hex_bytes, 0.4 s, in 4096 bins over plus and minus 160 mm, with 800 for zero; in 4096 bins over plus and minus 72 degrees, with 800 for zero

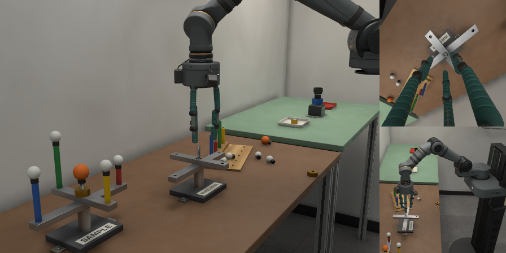R 31 289 1090, 1 100 -1, -51 0 -86, 54. Base. Camera 1253, 0 24 97, 100 0 0

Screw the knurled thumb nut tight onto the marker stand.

AA44EB81E800800547A4E800800800
